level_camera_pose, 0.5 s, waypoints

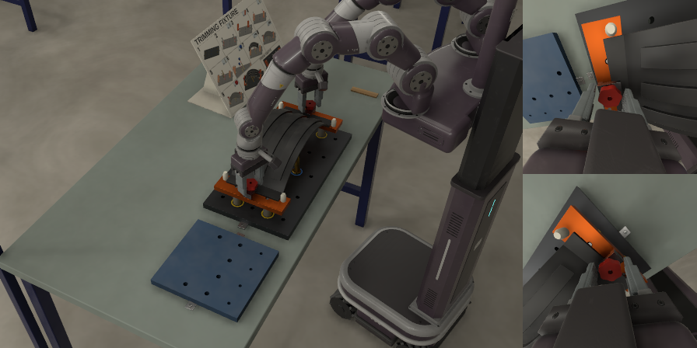R 156 1197 1569, 0 100 0, 87 0 49, 50. L -32 1198 1202, 1 100 1, 75 -1 66, 50. Base. Camera 1320, 0 69 72, 100 0 0
R539799642500600500587500549050 L492799551501600501575499566050 B500500500

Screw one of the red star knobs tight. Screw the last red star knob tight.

R539799642500600499497501600050 L492799551501600500476500597050
